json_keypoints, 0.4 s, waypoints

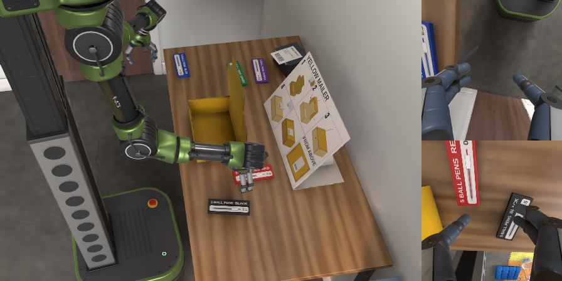R 447 -218 85, 0 0 -100, 3 -100 0, 72, tips 0 -45 146, 12 44 147, -12 44 147. L 228 463 84, 0 0 -100, -100 -4 0, 71, tips 0 45 145, 12 -43 147, -12 -43 147. Base. Camera 104 -1063 1445, 17 60 -79, 96 -26 0
{"right": {"points": [446.6, -218.5, 205.2, 445.9, -172.3, 85.3, 448.4, -264.2, 85.1], "thumb": [0.0, -45.2, 145.6], "index": [11.5, 43.8, 146.6], "middle": [-11.5, 43.8, 146.6]}, "left": {"points": [228.1, 462.8, 204.3, 182.4, 460.9, 84.4, 273.5, 464.9, 84.3], "thumb": [0.0, 44.8, 145.5], "index": [11.5, -43.4, 146.7], "middle": [-11.5, -43.4, 146.7]}, "base": [0.0, 0.0, 0.000]}

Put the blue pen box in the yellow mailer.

{"right": {"points": [446.0, -218.9, 205.1, 445.3, -172.4, 85.3, 447.8, -264.6, 85.0], "thumb": [0.0, -45.9, 145.2], "index": [11.5, 43.7, 146.6], "middle": [-11.5, 43.6, 146.6]}, "left": {"points": [227.4, 462.4, 204.6, 181.8, 460.5, 84.5, 273.1, 464.6, 84.6], "thumb": [0.0, 45.1, 145.5], "index": [11.5, -44.1, 146.7], "middle": [-11.5, -44.1, 146.7]}, "base": [80.6, 20.4, -0.072]}
